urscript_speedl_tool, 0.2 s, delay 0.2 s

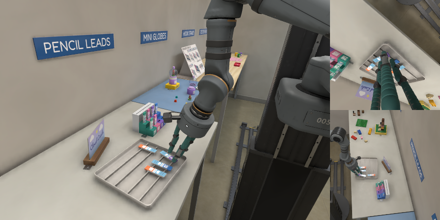R 61 426 548, -27 94 21, 75 34 -57, 30. Base. Camera 1293, 2 43 90, 100 -5 0

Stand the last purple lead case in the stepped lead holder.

speedl(in_tool([-0.002, 0.003, 0.013, -0.03, 0.09, 0.16]), a=5)
rq_move(195)
set_base([0.000, 0.000, 0.00])
